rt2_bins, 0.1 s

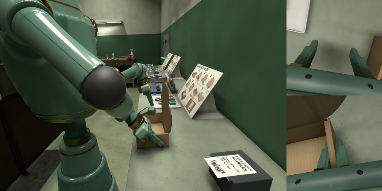R 403 -106 29, 69 2 -72, 3 -100 0, 9. L 379 226 86, 33 2 -94, 2 -100 -1, 66. Base. Camera 357 -667 419, -3 95 -31, 100 2 -3

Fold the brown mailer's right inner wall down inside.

0 128 128 128 128 128 128 255 137 146 126 128 136 128 96 128 128 128
